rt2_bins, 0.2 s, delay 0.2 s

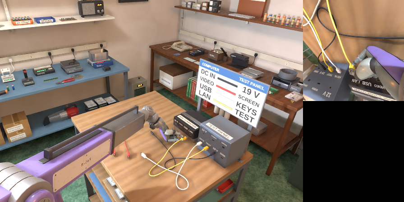R 788 197 61, 68 -73 -1, 0 2 -100, 0, tips 14 42 122, 16 64 122, 7 33 71, -8 29 64, -17 31 57. Base. Camera 124 -470 825, 49 71 -50, 83 -56 2

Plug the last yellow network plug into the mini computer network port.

0 132 128 127 128 128 128 254 127 119 134 126 137 132 128 128 128 128 129 127 128 128 128 128 128 128
